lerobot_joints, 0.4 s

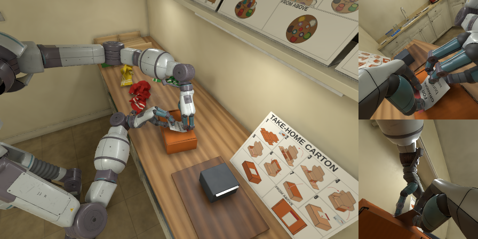R joints 59 21 -68 111 116 92 -103, 718 -15 976, 85 -34 -40, 37 -15 92, 11, tips 21 41 153, 30 70 154, 6 74 154. L joints 100 28 -76 78 101 -66 -45, 793 -17 955, 0 0 -100, -3 100 0, 24, tips 22 -35 153, 30 -80 154, 6 -80 154. Torso joints 461. Base. Camera 594 -669 1659, 18 69 -70, 97 -23 2
{"right_j1.pos": 59.2, "right_j2.pos": 21.4, "right_j3.pos": -68.3, "right_j4.pos": 111.0, "right_j5.pos": 116.3, "right_j6.pos": 92.4, "right_j7.pos": -102.8, "right_grip.pos": 9, "right_thumb_x.pos": 21.0, "right_thumb_y.pos": 40.8, "right_thumb_z.pos": 153.1, "right_index_x.pos": 29.7, "right_index_y.pos": 70.0, "right_index_z.pos": 154.1, "right_middle_x.pos": 5.7, "right_middle_y.pos": 73.6, "right_middle_z.pos": 154.4, "left_j1.pos": 99.8, "left_j2.pos": 27.9, "left_j3.pos": -76.1, "left_j4.pos": 78.1, "left_j5.pos": 100.6, "left_j6.pos": -65.8, "left_j7.pos": -45.0, "left_grip.pos": 20, "left_thumb_x.pos": 21.6, "left_thumb_y.pos": -35.4, "left_thumb_z.pos": 152.9, "left_index_x.pos": 29.6, "left_index_y.pos": -80.0, "left_index_z.pos": 154.5, "left_middle_x.pos": 5.9, "left_middle_y.pos": -80.2, "left_middle_z.pos": 154.2, "t1.pos": 461.4, "forward.pos": 0.0, "left.pos": 0.0, "turn_left.pos": 0.0}

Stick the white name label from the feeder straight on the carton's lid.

{"right_j1.pos": 59.4, "right_j2.pos": 21.4, "right_j3.pos": -68.0, "right_j4.pos": 111.0, "right_j5.pos": 116.6, "right_j6.pos": 92.2, "right_j7.pos": -103.0, "right_grip.pos": 29, "right_thumb_x.pos": 21.6, "right_thumb_y.pos": 26.2, "right_thumb_z.pos": 152.2, "right_index_x.pos": 29.7, "right_index_y.pos": 80.0, "right_index_z.pos": 154.2, "right_middle_x.pos": 5.7, "right_middle_y.pos": 80.6, "right_middle_z.pos": 154.5, "left_j1.pos": 99.2, "left_j2.pos": 27.9, "left_j3.pos": -76.1, "left_j4.pos": 77.8, "left_j5.pos": 100.7, "left_j6.pos": -65.4, "left_j7.pos": -45.8, "left_grip.pos": 20, "left_thumb_x.pos": 20.6, "left_thumb_y.pos": -36.5, "left_thumb_z.pos": 153.9, "left_index_x.pos": 29.7, "left_index_y.pos": -80.1, "left_index_z.pos": 154.8, "left_middle_x.pos": 5.9, "left_middle_y.pos": -80.3, "left_middle_z.pos": 154.7, "t1.pos": 460.8, "forward.pos": -0.1, "left.pos": 0.1, "turn_left.pos": 0.0}
